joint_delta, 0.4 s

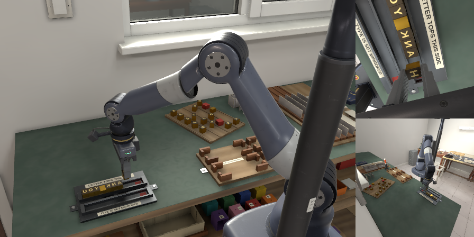R joints -47 46 73 0 62 136, 415 379 71, -1 -1 -100, 100 2 -1, 23. Torso joints 410. Base. Camera -387 526 728, 80 -32 -50, -36 -93 1

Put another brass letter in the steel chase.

R500510506502482501477 B500500500
